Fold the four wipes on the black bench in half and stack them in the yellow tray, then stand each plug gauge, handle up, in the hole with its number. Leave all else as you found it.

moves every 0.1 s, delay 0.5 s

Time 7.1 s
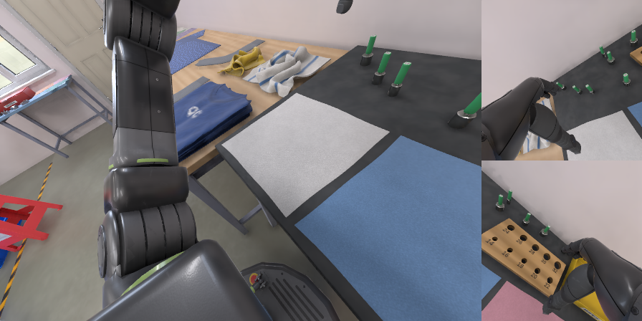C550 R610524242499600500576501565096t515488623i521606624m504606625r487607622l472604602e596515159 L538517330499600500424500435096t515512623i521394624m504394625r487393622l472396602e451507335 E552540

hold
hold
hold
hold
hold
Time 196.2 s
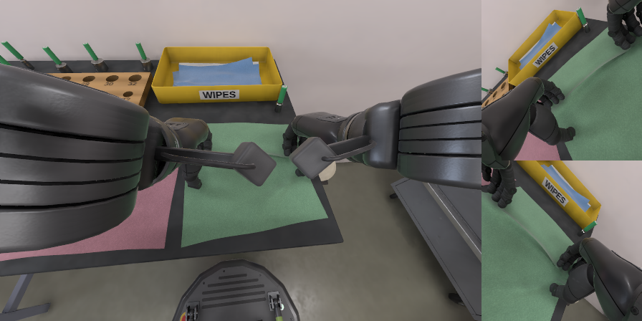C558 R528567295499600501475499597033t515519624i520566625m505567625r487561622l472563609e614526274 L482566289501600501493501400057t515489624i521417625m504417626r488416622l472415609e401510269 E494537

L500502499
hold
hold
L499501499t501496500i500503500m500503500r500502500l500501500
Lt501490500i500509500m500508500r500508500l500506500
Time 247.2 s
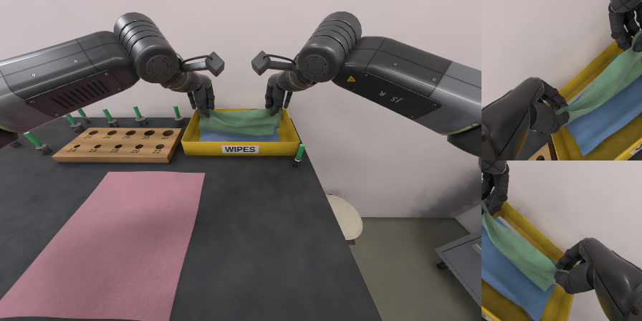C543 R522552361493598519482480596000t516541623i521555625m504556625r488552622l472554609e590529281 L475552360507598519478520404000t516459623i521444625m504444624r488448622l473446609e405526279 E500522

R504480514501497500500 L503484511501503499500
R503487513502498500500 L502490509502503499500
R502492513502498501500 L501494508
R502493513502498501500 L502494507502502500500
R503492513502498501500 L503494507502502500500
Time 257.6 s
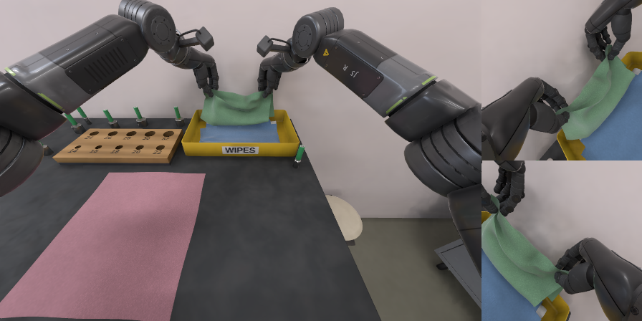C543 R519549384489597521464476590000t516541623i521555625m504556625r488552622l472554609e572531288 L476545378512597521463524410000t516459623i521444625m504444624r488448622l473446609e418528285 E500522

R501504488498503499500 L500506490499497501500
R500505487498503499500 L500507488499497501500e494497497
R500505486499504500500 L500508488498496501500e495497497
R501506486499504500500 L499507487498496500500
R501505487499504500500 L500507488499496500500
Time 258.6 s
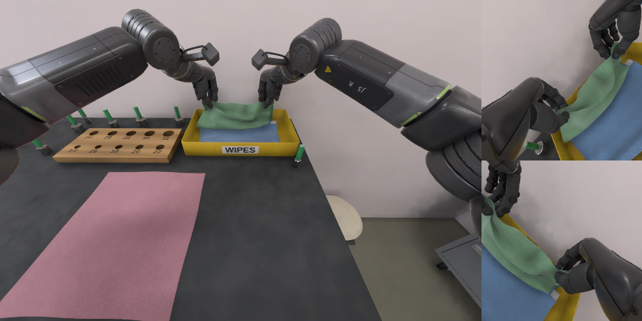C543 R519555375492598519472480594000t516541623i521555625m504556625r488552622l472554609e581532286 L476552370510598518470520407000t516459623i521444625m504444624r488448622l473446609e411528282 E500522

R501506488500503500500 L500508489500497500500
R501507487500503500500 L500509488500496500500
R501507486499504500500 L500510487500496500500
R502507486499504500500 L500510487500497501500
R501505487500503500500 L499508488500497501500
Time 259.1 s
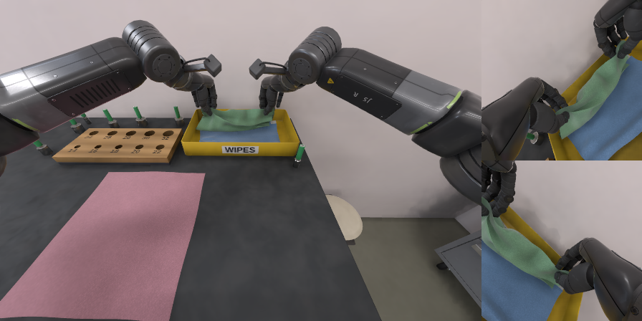C543 R519558370492598519476480595000t516541623i521555625m504556625r488552622l472554609e584533284 L476555366509598518473520406000t516459623i521444625m504444624r488448622l473446609e408529281 E500522

R501504488 L499507489
R501503489500501500500 L499506489500498500500
R501503490 L500506490
R501501493500501500500 L500503493
hold
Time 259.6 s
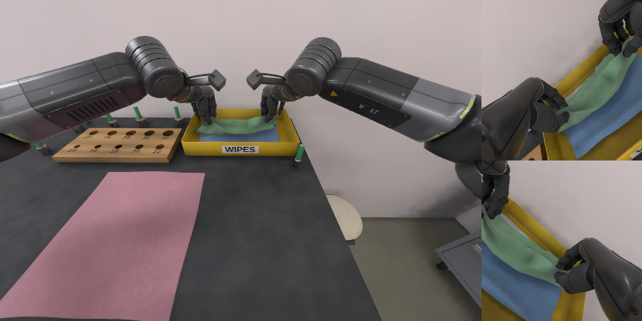C543 R519561364493598519481480596000t516541623i521555625m504556625r488552622l472554609e588533283 L476560361507598519479520404000t516459623i521444625m504444624r488448622l473446609e405530280 E500522

hold
hold
hold
hold
R501486504 L501487507
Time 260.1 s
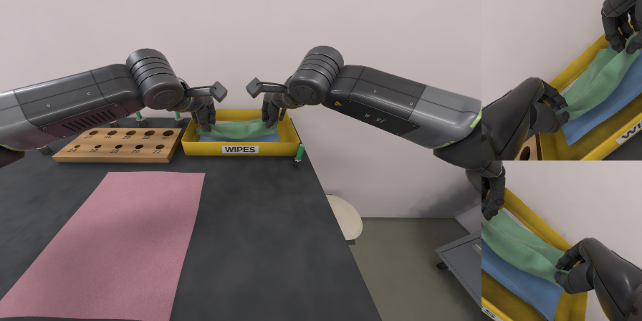C543 R520563360494598519483480596000t516541623i521555625m504556625r488552622l472554609e591533281 L475563357507598519481520404000t516459623i521444625m504444624r488448622l473446609e402531279 E500522

R503473510 L502475515500499500500e515489505
R504463513 L502467520e521485507
R504465513 L502468519
R504467514 L503471519
R505469516 L504473518
R506471516501501500500 L504476516501500499500
R505470515 L504475515
R505470515502500500500 L503476515502500500500
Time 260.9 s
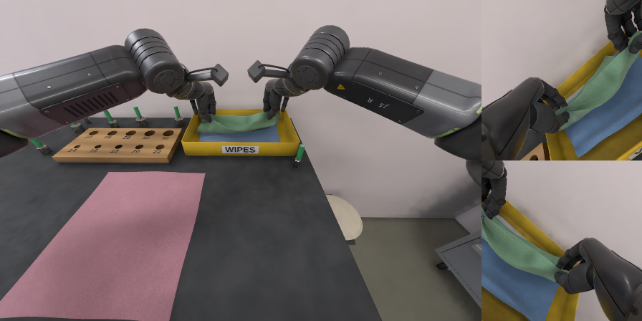C543 R521555364494598519483480597000t516541623i521555625m504556625r488552622l472554609e589530282 L476556362507598519482520404000t516459623i521444625m504444624r488448622l473446609e406527280 E500522

R504471515 L504476515
R504478515502500500500 L503483513502499500500
R503486513 L503490511
R502491512502500500500 L502494509502500500500
R502492511502500500500 L502495508502500500500
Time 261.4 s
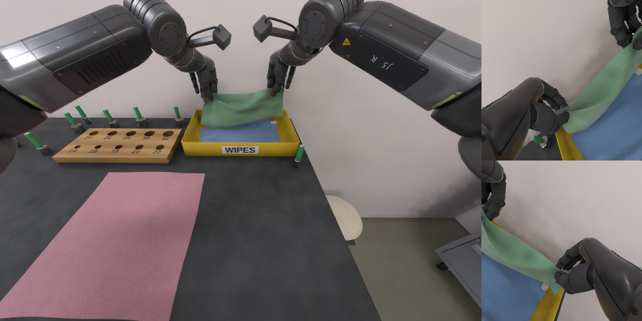C543 R523541372494598519484480597000t516541623i521555625m504556625r488552622l472554609e581524283 L477544370507598519482520404000t516459623i521444625m504444624r488448622l473446609e416523283 E500522

R501496507 L501498505
R501502502 L501501502
R500506499 L500503500501500500500
R500507498 L500503499
R500507496 L499503499500500500500
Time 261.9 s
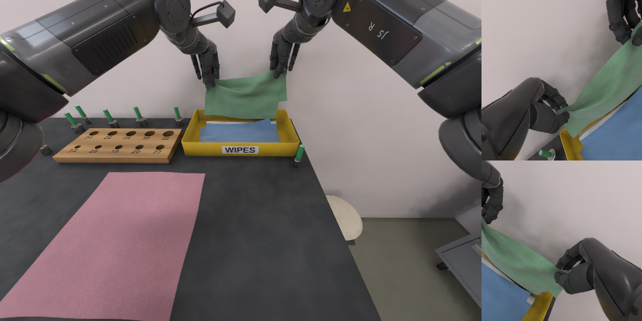C543 R525531380493597521483478596000t516541623i521555625m504556625r488552622l472554609e571520284 L479537378507597521482522404000t516459623i521444625m504444624r488448622l473446609e425521285 E500522

R500507493500501500500 L500503499
R501507492 L500503499499500500500
R500507491499501500500 L500503498
R500507492 L500503499499499500500
R499506492498500500500 L500503499499499500500
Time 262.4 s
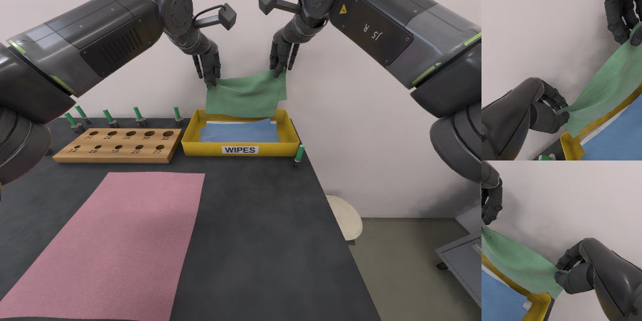C543 R525533381493597522483477596000t516541623i521555625m504556625r488552622l472554609e571521285 L479538379507597523482524404000t516459623i521444625m504444624r488448622l473446609e425522285 E500522

R500507491 L500503499
R501508489 L500502498
R500508488 L500502498e502499501
R500508489499500500500 L501502498499499500500
R500508489 L500502499
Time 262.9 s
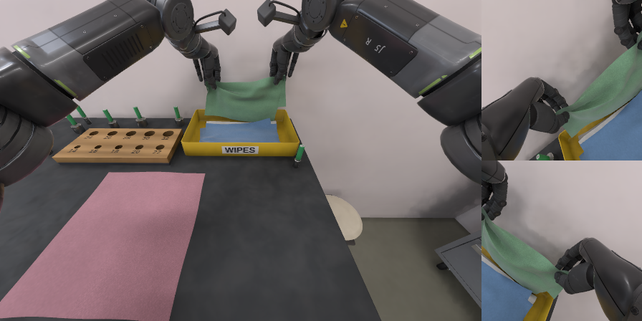C543 R525537378494597522484478596000t516541623i521555625m504556625r488552622l472554609e577523284 L479540379507597521483522404000t516459623i521444625m504444624r488448622l473446609e426523286 E500522

R500509489499501500500 L501503499
R500508490 L500503499
R499508490 L500503498499500500500
R500506491499500499500
R500504493 L500501499
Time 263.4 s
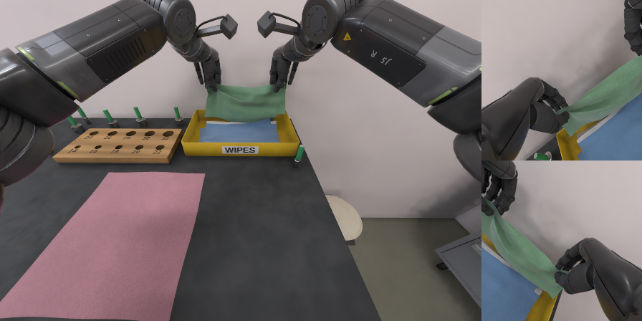C543 R525541374494598520484479596000t516541623i521555625m504556625r488552622l472554609e581525283 L479542379507598520483521404000t516459623i521444625m504444624r488448622l473446609e425523285 E500522

R499501495 L500500499
hold
hold
hold
hold
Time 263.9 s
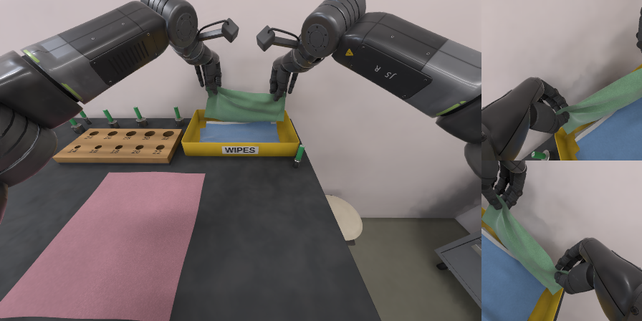C543 R525546370494598519485480597000t516541623i521555625m504556625r488552622l472554609e585526282 L479543379507598519484520403000t516459623i521444625m504444624r488448622l473446609e426523286 E500522

R500499499
hold
L499499498
hold
hold
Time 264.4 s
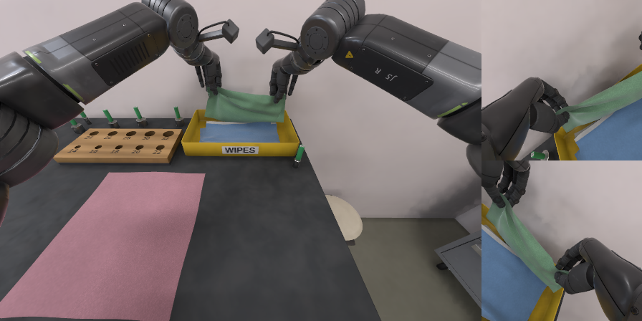C543 R525546369495598519485481597000t516541623i521555625m504556625r488552622l472554609e586526282 L480544379507598519484520403000t516459623i521444625m504444624r488448622l473446609e426523286 E500522

hold
hold
hold
hold
R499499494 L500498495
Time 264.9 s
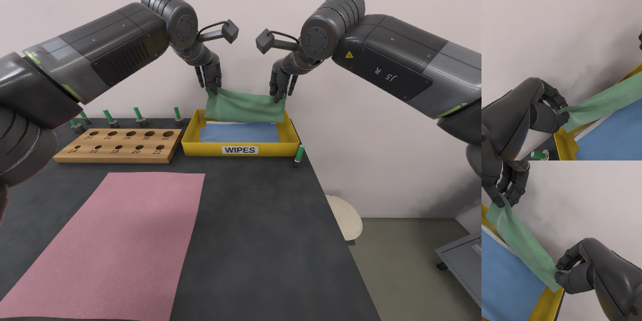C543 R525546369495598519485481597000t516541623i521555625m504556625r488552622l472554609e586526282 L479544379507598519484520403000t516459623i521444625m504444624r488448622l473446609e425523286 E500522

R499500489501500501500 L500499490500500501500
R498500485 L500499487
R498500485 L500499487
R498501486 L499499488
R498503486 L498500487500501500500
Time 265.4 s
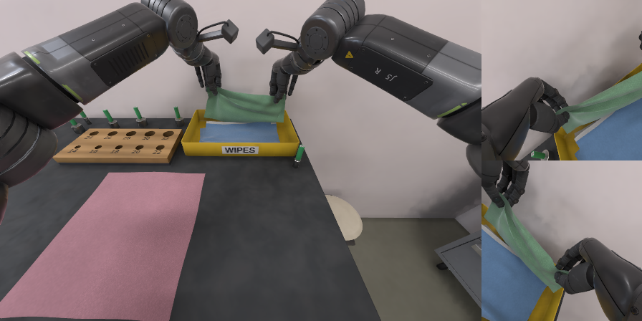C543 R525547369495598519485481597000t516541623i521555625m504556625r488552622l472554609e586526282 L479544379507598519484520403000t516459623i521444625m504444624r488448622l473446609e426523286 E500522

R498504486 L498501486
R498503486500499500500 L498501486500501500500
R499501491 L499500490
R499500495
hold
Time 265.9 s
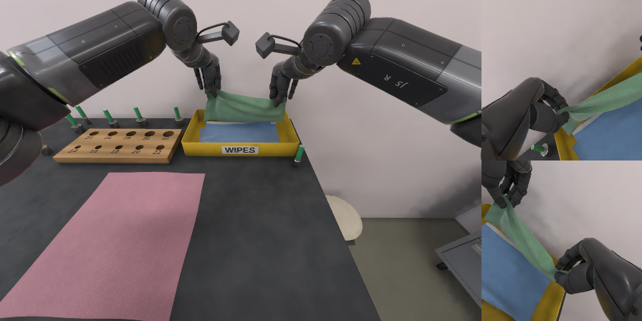C543 R524547363494598520485480597000t516541623i521555625m504556625r488552622l472554609e590527280 L479544374506598519484520403000t516459623i521444625m504444624r488448622l473446609e420523284 E500522

hold
hold
hold
hold
hold
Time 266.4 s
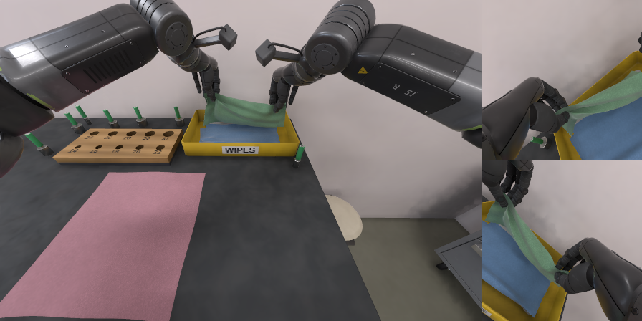C543 R524549359494598520484479597000t516541623i521555625m504556625r488552622l472554609e592527279 L479545370506598519483520404000t516459623i521444625m504444624r488448622l473446609e417523283 E500522

R500499502500499500500 L500498500500501500500
R500499504500498500500 L500498501500502500500
R499499508500497500500 L499498503500503500500
R498498510500496500500 L499499503500504500500
R498498512500495500500 L499498503501505500500
R499499512500495500500 L499498503501505500500
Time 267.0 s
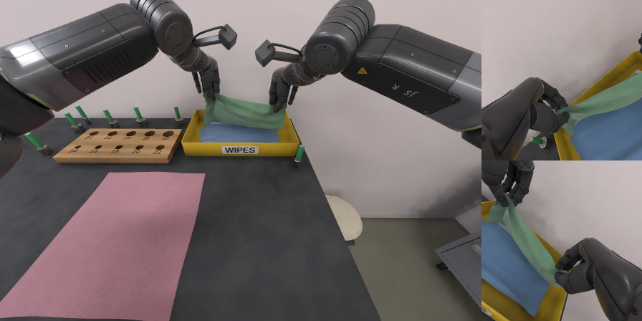C543 R524549359494598520484480597000t516541623i521555625m504556625r488552622l472554609e592527279 L479545370506598519482520404000t516459623i521444625m504444624r488448622l473446609e417523283 E500522

R499499512500496500500 L499498504500505499500
R498499512500496500500 L500499504500505499500
R499499511500496500500 L499499503500504500500
R499500510500496500500 L499499501500503500500
R499500509501497500500 L499499501500503500500
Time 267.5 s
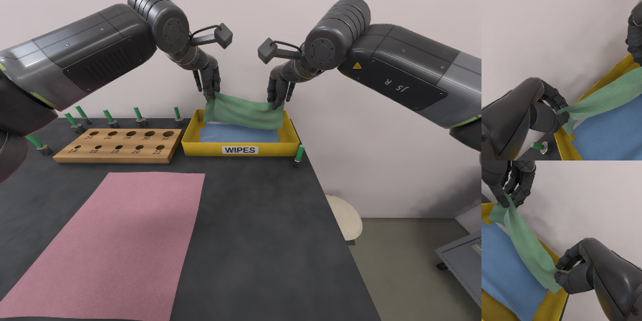C543 R523549363493598519478480596000t516541623i521555625m504556625r488552622l472554609e590528281 L479544372507598519477520405000t516459623i521444625m504444624r488448622l473446609e417524284 E500522

R498500509501497500500 L499500501500503500500
R499500509500497500500 L499501502500504500500
R498500509500497500500 L499501501
R499500509500497500500 L499500501500503500500
R499500508501497500500 L499500501501503500500
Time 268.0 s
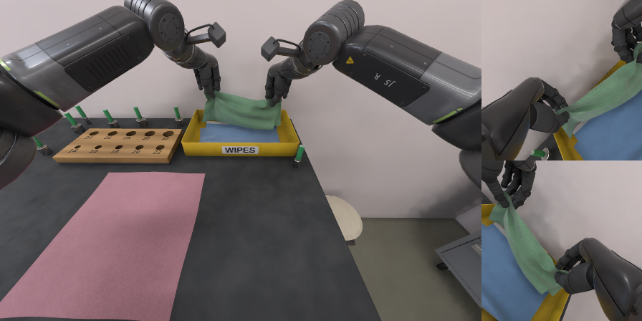C543 R522549369491598518472481594000t516541623i521555625m504556625r488552622l472554609e586529283 L478544374509598518470520407000t516459623i521444625m504444624r488448622l473446609e418526284 E500522

R499500507501497500500 L499500501501503500500
R499500505 L499500500500502500500
R499499502500499500500
hold
hold
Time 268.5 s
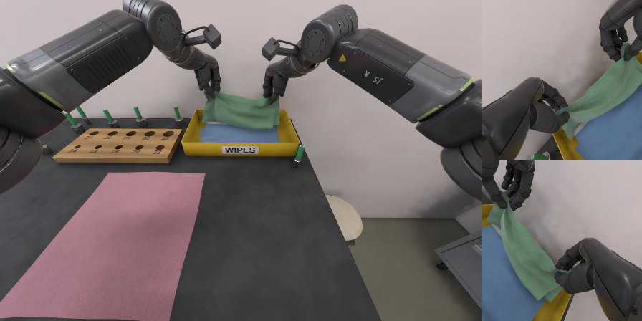C543 R522550374490598517467481592000t516541623i521555625m504556625r488552622l472554609e583530284 L478545375510598517465520408000t516459623i521444625m504444624r488448622l473446609e418527285 E500522

hold
hold
hold
hold
R499498501 L499499499
R497498504 L499500499
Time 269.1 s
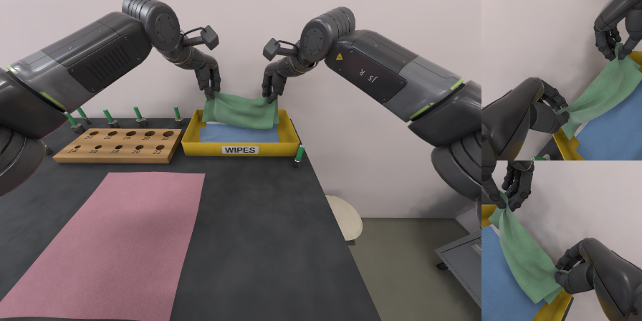C543 R521550376490598517465480591000t516541623i521555625m504556625r488552622l472554609e580531285 L478545375510598517463520409000t516459623i521444625m504444624r488448622l473446609e419528285 E500522

R495498506
R495498505 L499501499
R497500501 L499501497
R498502498 L499503495500501500500e497500499
R500504496 L500503494
R500505495 L500503494
R500505493500501500500 L500503492500498500500
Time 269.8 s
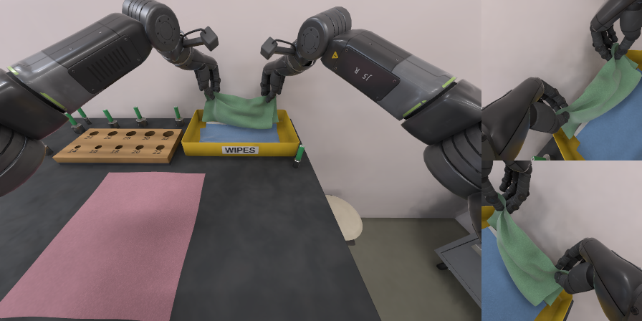C543 R520550379490598517465480591000t516541623i521555625m504556625r488552622l472554609e577531286 L478546376510598517463520409000t516459623i521444625m504444624r488448622l473446609e418528285 E500522

R500505491500502500500 L499505491500497500500
R500504489500503500500 L499504490500496500500
R500504488500504500500 L499505490500496500500
R500505487500504500500 L499506489500496500500
R500506487500504500500 L500508488500496500500
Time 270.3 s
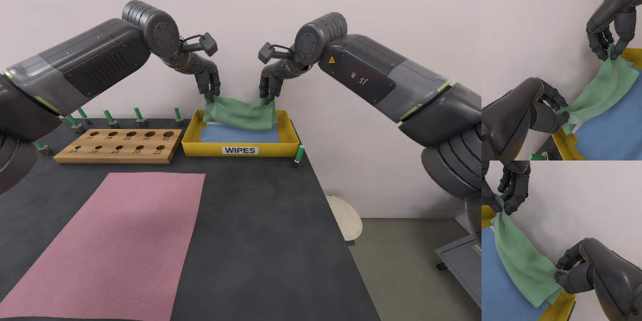C543 R520552378490598518465480591000t516541623i521555625m504556625r488552622l472554609e578532286 L477548374510598517462520410000t516459623i521444625m504444624r488448622l473446609e416528284 E500522

R500508486500504500500 L500510487500496500500
R500508486500504500500 L499510487500496500500
R501507487500504500500 L499509488500496500500
R501505489499503500500 L499508489500497500500
R501505490499503500500 L499508489500497500500
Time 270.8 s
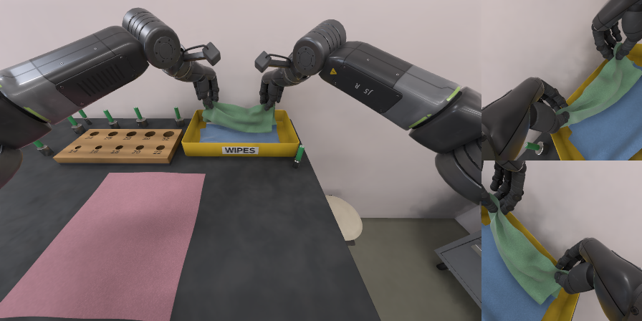C543 R520555372491598518471480593000t516541623i521555625m504556624r488552622l472554609e584532285 L477551369509598518469520407000t516459623i521444625m504444624r488448622l473446609e411528283 E500522

R500505490500503500500 L499508490500497500500
R500505490500503500500 L499508490500497500500
R501504490500503500500 L500508490500497500500
R501504490 L500507490
R501503491500502500500 L500505491e497498498
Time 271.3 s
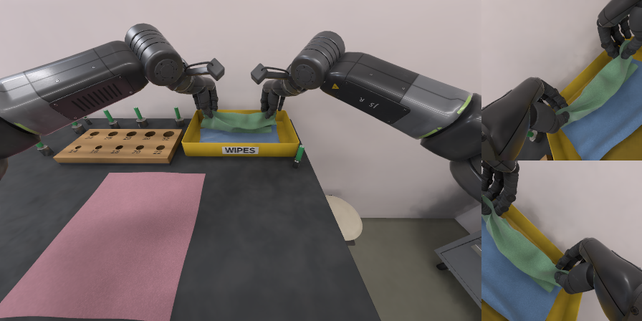C543 R520559367492598518477480595000t516541623i521555625m504556624r488552622l472554609e588533283 L476556364508598519475520405000t516459623i521444625m504444624r488448622l473446609e407530281 E500522

R501502491e503498498 L499504492500499500500e496499498
R501502491500501500500 L499504492500498500500
R501502491500501500500 L499504491
R500503491500501500500 L500505491
R500502493500501500500 L499504493500499500500
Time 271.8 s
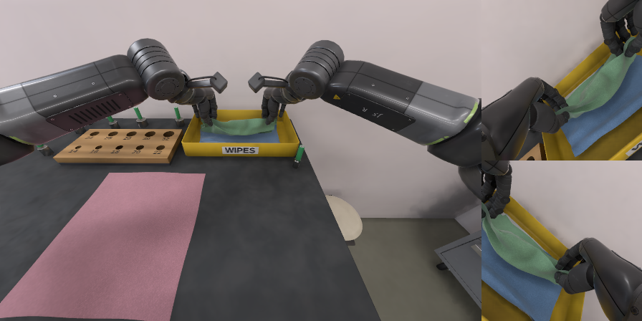C543 R520562363493598519480480596000t516541623i521555625m504556624r488552622l472554609e590534282 L476560360507598519479520404000t516459623i521444625m504444624r488448622l473446609e405531280 E500522

R500501495500501500500 L499503495
hold
hold
hold
hold
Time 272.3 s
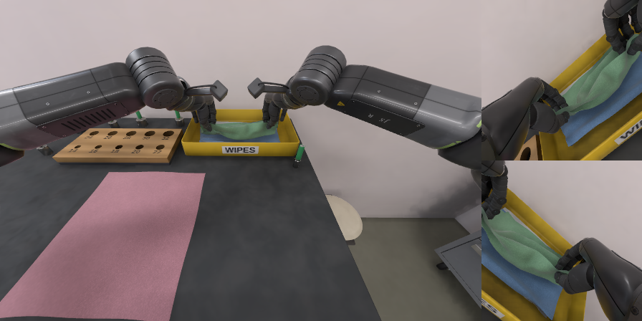C543 R520563359493598519482480596000t516541623i521555625m504556624r488552622l472554609e592533281 L476563356507598519481520404000t516459623i521444625m504444624r488448622l473446609e402531278 E500522

R500499497 L501499498
R500500496
R501500494 L500500497500499500500
R501501494500501500500 L499501497
R501501493 L499501496
R501501493500501499500 L500501496500499501500
R501501493500501499500 L500501496
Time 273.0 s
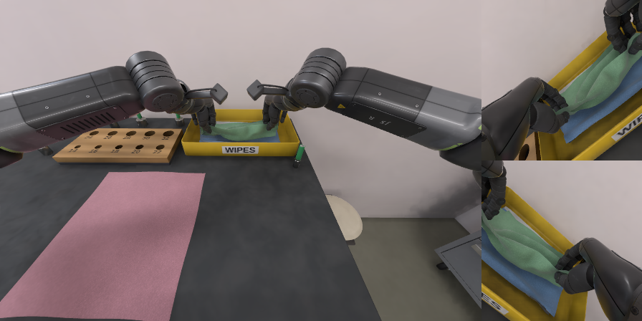C543 R520563358493598519483480597000t516541623i521555625m504556624r488552622l472554609e593533281 L476563356507598519481520404000t516459623i521444625m504444624r488448622l473446609e402531278 E500522

R501500493 L500501496500499500500
R500500493
R500500495 L500500498
L500499498
hold
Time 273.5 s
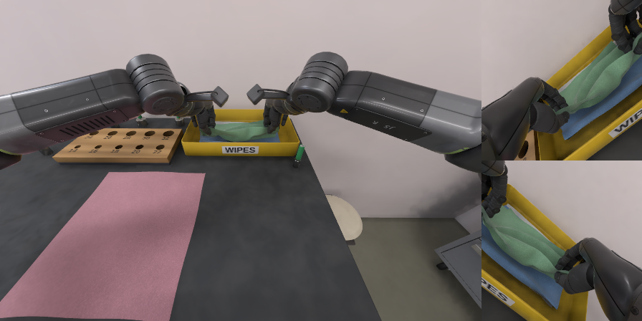C543 R521564356494598519484481597000t516541623i521555625m504556624r488552622l472554609e594533280 L475564354506598519483520404000t516459623i521444625m504444624r488448622l473446609e401531278 E500522

hold
hold
hold
R500499500501501500500 L500499499
R500500502 L500500500
R500500503500501501500 L500500500500499500500
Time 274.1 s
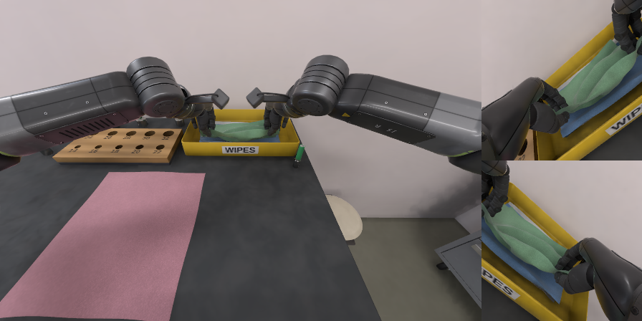C543 R521565354495598519485481597000t516541623i521555625m504556624r488552622l472554609e595533279 L475565354506598519483520403000t516459623i521444625m504444624r488448622l473446609e401531278 E500522

R501500503
R500499502t500499500i500500499m500503500r499505500l500504500 L500499499t500500499i500500499m500498500r499495500l499495500
Rt500489502i500509501m500510501r499514500l499509500 Lt499510501i500491501m500491501r499487500l499492500
R500499500501500500500t499482502i500515501m500514501r500517500l499514500 Lt499517502i500486501m500486501r500482500l500487500
Ri500514501r501510499l500515500 Lt499516502i500487501r501488500l500486500
Rt500491500m500506500r501508500 Lr501493500l500489500
Rr500504500l501506500 Lt500504500l500494500
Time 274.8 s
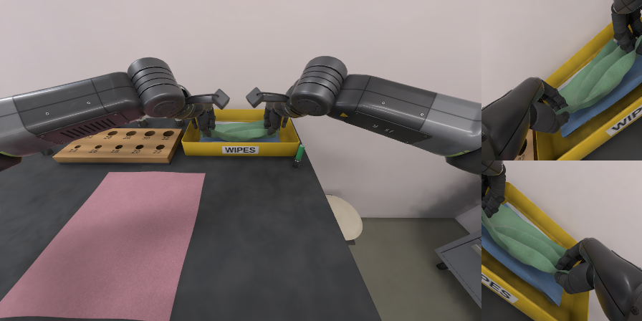C543 R521565355494598519486480597000t516541623i521555625m504556624r488552622l472554609e594533280 L475565354506598519484520403000t516459623i521444625m504444624r488448622l473446609e401531278 E500522

hold
Rt500499500
hold
hold
hold
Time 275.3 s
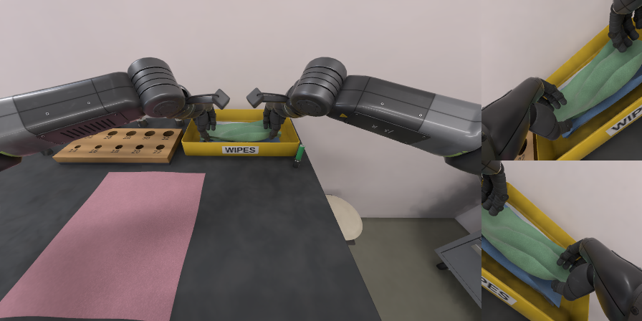C543 R521566355494598520486480597031t515524624i521570626m504570625r488568621l472571610e595534280 L475565354506598519484520403031t515476625i521430626m504430625r488430622l472429609e401531278 E500522

hold
R500499500
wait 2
R500499500 L500499498
hold
R500499500
R499499500
hold
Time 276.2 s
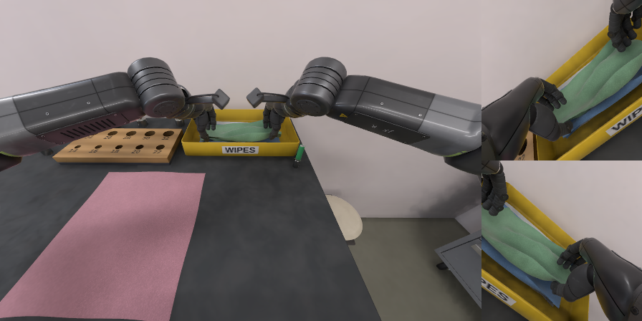C543 R521566356494598520486480597033t515523624i521571626m504571625r488571622l472574610e594534280 L475565354506598519484520403033t515477624i521429626m504429626r488429622l472427610e401531278 E500522

R500499500
L500499499
hold
R500498500
hold
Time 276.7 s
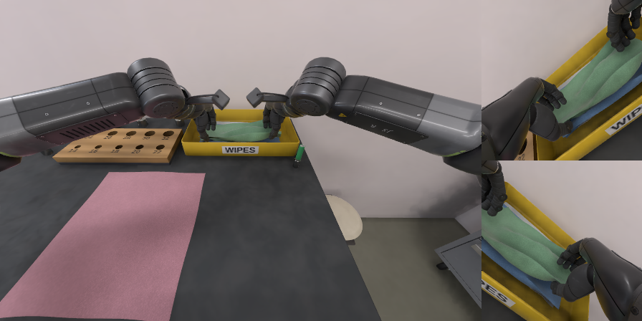C543 R521566356494598520486480597033t515523624i521571626m504571625r488571622l472574610e594534280 L475565354506598519484520403033t515477624i521429626m504429626r488429622l472427610e401531278 E500522

hold
R500499499 L500499499
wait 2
R500497498 L500497499
R500495498 L500495498
R500491497 L500492498
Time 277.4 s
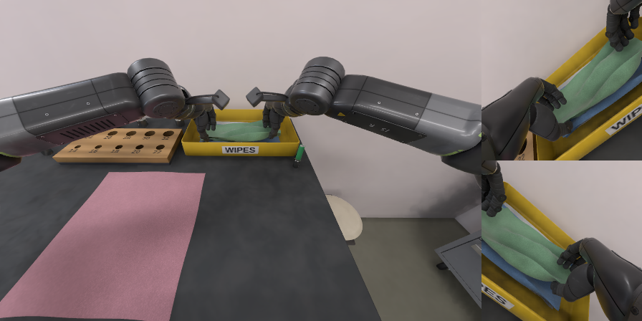C543 R521566357494598520486480597033t515523624i521571626m504571625r488571622l472574610e594534280 L475565354506598519484520403033t515477624i521429626m504429626r488429622l472427610e401531278 E500522

R500489497 L500490498
R500488497499499500500 L500488498500501500500
R500489497 L500488497
R500488497 L500488497
R500487496t500497500i500503500m500503500r500503500l500503500 L500488498t500502500i500498500m500498500r500498500l500498500
R500483495t500493500i500507500m500507500r500507500l500507500 L501483497t500507500i500493500m500493500r500493500l500493500
R500479494500499500500i500506500 L500479496500501500500e504489499
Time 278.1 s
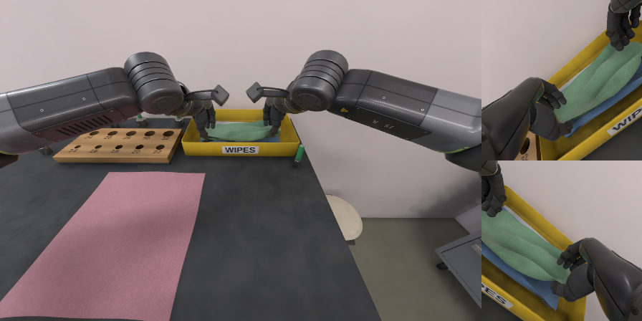C543 R521563356494598520486480597033t515523624i521571626m504571625r488571622l472574610e594533280 L475563353506598519484520403033t515477624i521429626m504429626r488429622l472427610e401531278 E500522

R500475493500498500500 L500475495500502500500
R500475492 L500474495500502500500
R500475493500498500500 L500475495500502500500
R500476493 L500476496
R501479494500498500500 L500480497500501500500
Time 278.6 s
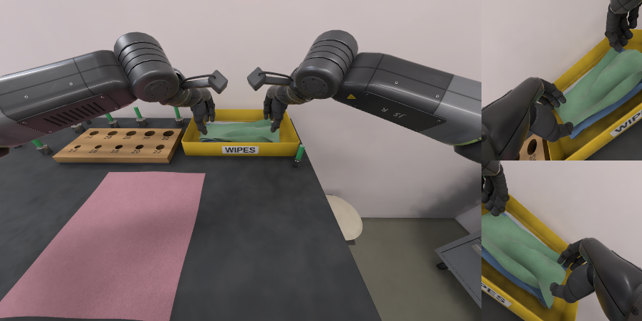C543 R521556354494598519485480597044t515517624i521577626m504577625r487577622l472580610e593529279 L475556352506598519483520403044t515483624i521423626m504424626r488423622l472421610e401527277 E500522

R500484495 L500484497500501500500
R501491497 L500491497
hold
R500498499
hold
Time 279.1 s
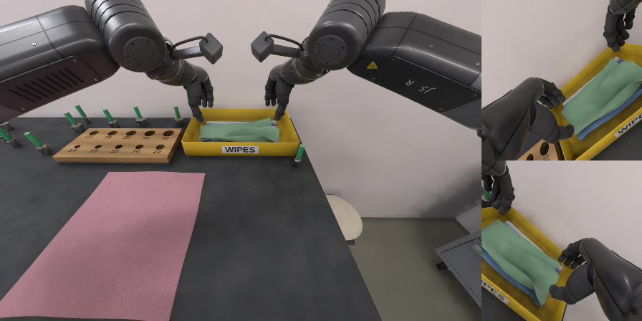C543 R521544351493598519482480596047t515516624i521578626m504578625r487578622l472580610e593524278 L475544351507598519480520404047t515484624i521422626m504422626r488422622l472420610e402522276 E500522

L500498499
B499503500
B496512500
B492525499
B488539499
B485550499
B483558499
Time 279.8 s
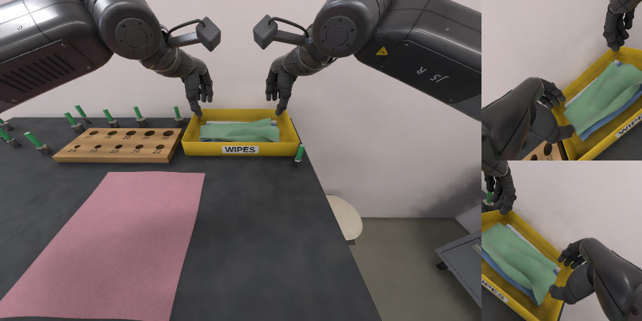C543 R521542351493598518481481596047t515516624i521578626m504578625r487578622l472580610e593523277 L475542350507598518480519404047t515484624i521422626m504422626r488422622l472420610e402522276 E500522

B482562498
B481562498
B482559499
B483554499
B486545499
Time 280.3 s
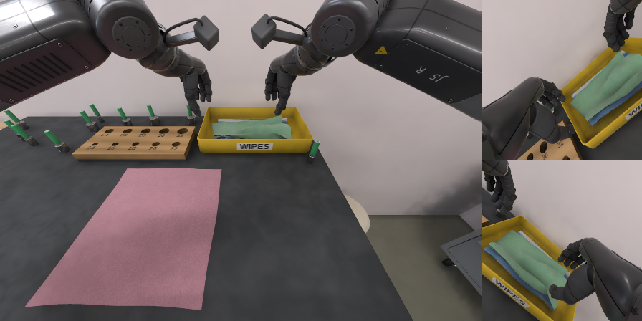C543 R520542351493598518481480596047t515516624i521578626m504578625r487578622l472580610e589523276 L474542350507598519480520404047t515484624i521422626m504422626r488422622l472420610e398522274 E500522

B489535499
B494521500
hold
hold
hold
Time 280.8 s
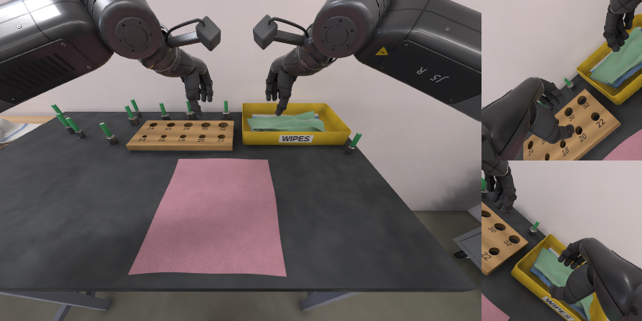C543 R521542351493598519481480596047t515516624i521578626m504578625r487578622l472580610e594523278 L475542350507598519480520404047t515484624i521422626m504422626r488422622l472420610e403522276 E500522

hold
hold
hold
hold
hold
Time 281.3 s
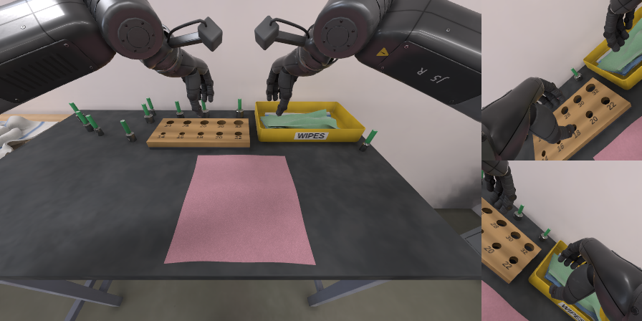C543 R521543351493598518481481596047t515516624i521578626m504578625r487578622l472580610e593524277 L476542350507598518480519404047t515484624i521422626m504422626r488422622l472420610e403522276 E500522

R500501493t500496500i500503500m500503500r500503500l500503500 L500500494t500503500i500497500m500497500r500497500l500497500
R500502486499500499500t500491500i500509500m500509500r500509500l500509499 L500502487499499501500t500509500i500492500m500491500r500491499l500491500
R501504478498501499500t500486500i500514500m500514500r500514500l501510499 L500504478498499501500t500514500i500487500m500486500r500486500l501491499
R501505473497501499500t500484500i500516500m500516500r500516500l501512497 L501506473497498501500t501516500i500484500m500484500r500484500l501490497
R501507469497501498500t500487500i500512500m500512500r500512500l500508497 L500507470497498502500t501513500i500488500m500488500r500488500l501491496
